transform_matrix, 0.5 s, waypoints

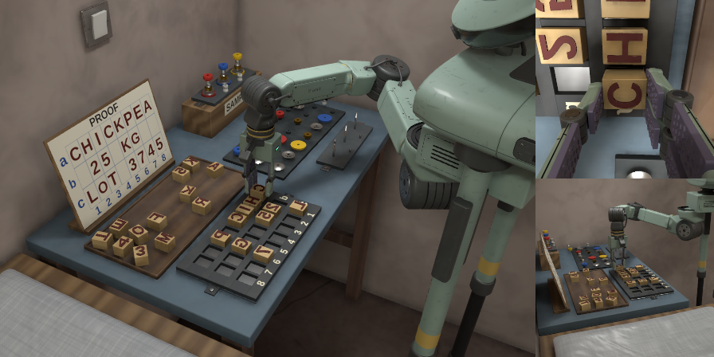R 600 109 51, 0 0 -100, 96 26 0, 35. Base. Camera -145 913 852, 54 -61 -58, -74 -68 2
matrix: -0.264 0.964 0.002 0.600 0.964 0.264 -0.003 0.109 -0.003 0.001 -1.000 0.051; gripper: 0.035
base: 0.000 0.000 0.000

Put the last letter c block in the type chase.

matrix: -0.263 0.965 0.003 0.600 0.965 0.263 -0.002 0.109 -0.002 0.002 -1.000 0.046; gripper: 0.029
